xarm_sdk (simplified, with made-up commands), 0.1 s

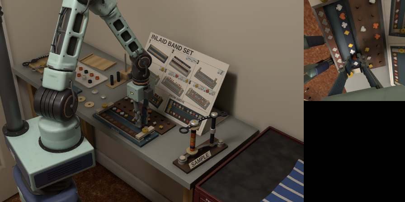R 389 72 48, 0 0 -100, 98 22 0, 22. Base. Camera -340 -1125 1093, 45 69 -56, 84 -54 0
arm.set_servo_cartesian([388.5, 72.0, 48.4, -179.8, 0.1, 102.4])
arm.set_gripper_position(137)
base.move(0.0, 0.0, 0.0)

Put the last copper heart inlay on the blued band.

arm.set_servo_cartesian([388.4, 71.9, 51.2, -179.8, 0.1, 102.5])
base.move(0.0, 0.1, 0.0)
